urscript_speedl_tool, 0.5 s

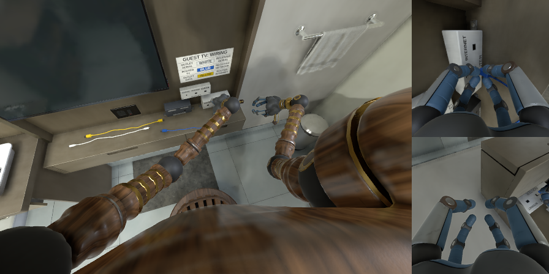R 351 869 667, -58 70 40, -53 -71 47, 38, tips 0 -29 179, 29 0 179, 0 29 179, -29 0 179. L 80 818 648, -16 77 61, 83 44 -34, 15, tips 0 21 178, 14 0 175, 0 -14 175, -21 -2 178. Base. Camera 870, 0 89 45, 100 0 0

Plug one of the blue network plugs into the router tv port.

speedl(in_tool([0.000, 0.000, 0.000, 0.00, 0.00, 0.00]), a=5) # right
rq_move(205) # right
set_thumb([0.000, 0.000, 0.000]) # right
set_index([0.000, 0.000, 0.000]) # right
set_middle([0.000, 0.000, 0.000]) # right
set_ring([0.000, 0.000, 0.000]) # right
speedl(in_tool([0.003, -0.012, 0.008, -0.01, 0.03, 0.03]), a=5) # left
rq_move(255) # left
set_thumb([0.000, 0.000, 0.000]) # left
set_index([0.000, 0.000, 0.000]) # left
set_middle([0.000, 0.000, 0.000]) # left
set_ring([-0.001, -0.002, 0.000]) # left
set_base([0.000, 0.000, 0.000])
